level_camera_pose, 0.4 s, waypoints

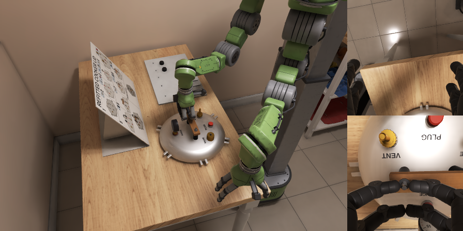R 27 863 833, 0 100 0, 26 0 -97, 10, tips 18 -13 131, 18 13 131, -18 8 128, -18 -8 128. L 195 792 419, 0 100 1, -100 0 -7, 126, tips 18 74 147, 18 -74 147, -18 -74 147, -18 74 147. Base. Camera 1730, -2 72 70, 100 3 0
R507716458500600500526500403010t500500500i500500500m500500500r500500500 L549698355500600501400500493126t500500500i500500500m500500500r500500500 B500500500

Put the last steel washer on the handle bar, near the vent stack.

R506713459500600500526500403014t500497500i500502500m500503500r500497500
